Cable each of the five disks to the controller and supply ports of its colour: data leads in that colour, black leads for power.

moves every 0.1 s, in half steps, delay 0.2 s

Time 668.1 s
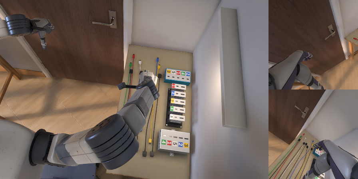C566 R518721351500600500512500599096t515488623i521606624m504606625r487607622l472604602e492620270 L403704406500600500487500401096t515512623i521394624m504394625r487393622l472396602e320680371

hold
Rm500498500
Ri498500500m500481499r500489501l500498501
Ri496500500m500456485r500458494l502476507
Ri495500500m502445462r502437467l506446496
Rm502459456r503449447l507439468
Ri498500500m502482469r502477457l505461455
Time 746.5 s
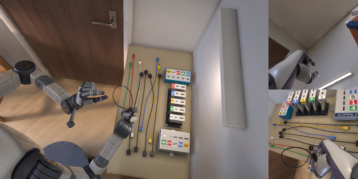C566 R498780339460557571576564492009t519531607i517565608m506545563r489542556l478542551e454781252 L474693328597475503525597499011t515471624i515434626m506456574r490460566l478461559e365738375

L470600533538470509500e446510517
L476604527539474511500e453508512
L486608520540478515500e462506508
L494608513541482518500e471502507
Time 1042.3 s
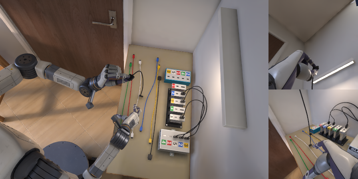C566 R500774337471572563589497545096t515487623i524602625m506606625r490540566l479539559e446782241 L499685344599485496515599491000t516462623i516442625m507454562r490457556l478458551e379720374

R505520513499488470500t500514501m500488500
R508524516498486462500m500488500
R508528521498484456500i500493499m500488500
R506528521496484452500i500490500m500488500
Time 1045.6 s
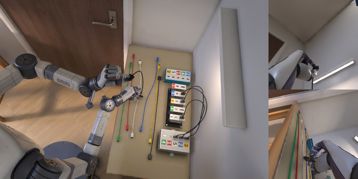C566 R517791369576565504534456583022t515529625i524566625m506566625r490540566l479539560e449780268 L499685344599485496515599491000t516462623i516442625m507454562r490457556l478458551e379720374

R513512501t500503499i500498500m500499500r500500499l500500499e520496496
R507506502t501509497i499495498m500495498r500500498l501500498
Rt499499502i501497501m500496501r500500501l501500501
R500500500t499499502m500497501
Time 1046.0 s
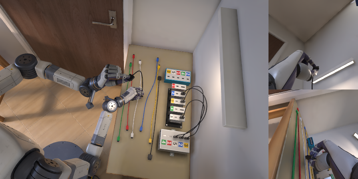C566 R520793369576565505535453581011t516536623i523562625m506562625r490540565l478539559e453780267 L499685344599485496515599491000t515462624i517443625m507454562r490457556l478458551e379720374

Rt499493502i501498501m500497501
Ri500494500m500495500
Ri500494500m500495500
Ri500494500m500495500
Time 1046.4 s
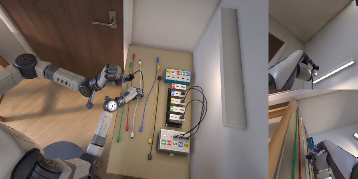C566 R520793369576565505535453581010t515534625i524559626m506558625r490540566l479539559e453780267 L499685344599485496515599491000t515463624i517443625m507454562r490457556l478458551e379720374

Ri500493500m500495500
Ri500493499m500495500
Rt501505499i499497499m500498499
Rt501516496i497494497m499495497r500500498l500500499
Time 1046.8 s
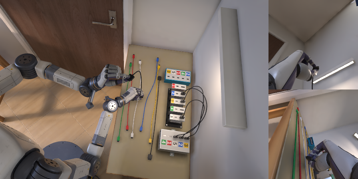C566 R520793369576565505535453581007t515530625i525552626m506552626r490540566l479539559e453780267 L499685344599485496515599491000t515463624i517443625m507454562r490457556l478458551e379720374

Rt503526491i496490495m499491494r500500497l500500497
Rt503530489i496488494m499489493
R500498500t504528489i497488494r500500497l501500497
R502482499r500500497e518494495 L494504500503496501500
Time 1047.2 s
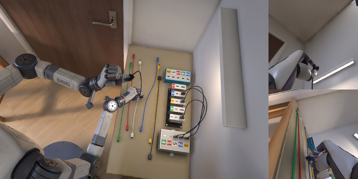C566 R520793369576565505535453581004t514531625i523550626m506550625r490540564l479539558e453780267 L499685344599485496515599491000t515463624i517443625m507454562r490457556l478458551e379720374

R504460499498498501500l501501498e529490497 L486508501506494500500t502491498i501508497
R510434498493496505500r500500497l500500498e539484502 L478514504511492500500
R518416495487496510500e549478515 L472518506516490498500
R534402493475492518500i496488494m496487492r500501497l500500498e571462528 L468522512521486498500
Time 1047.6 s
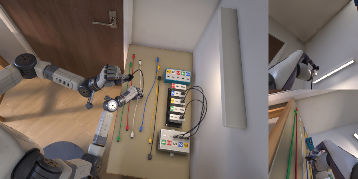C566 R521788369575566505535454582003t514533624i524551625m509551625r490540561l479540555e458778267 L497686345599485499515599494000t515462624i517443625m507454562r490457556l478458551e377721375

R544400492467488526500e587444541 L470526516525486499500
R552406490460486530500 L475528518528486500500
R556416489455484533500r499501499l500501499 L478530521528486500500
R560424489453482533500 L482532524529488502500
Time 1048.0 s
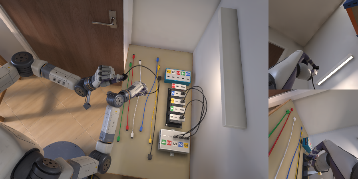C566 R527770367566575496534474590003t514533624i525551625m508551625r490541558l479540553e474768274 L491691347599484505515598511000t516462624i516443625m507454562r490457556l478458551e371721379

R562428493457480532500 L487532527529490502500
R572430504469478519500t505526490r500501499l500501499 L492530529530490501500
R577436517486478503500 L496530529530492501500
R562464527512482482500t503529489i495486495m497487494r500501499 L501530530531492503500
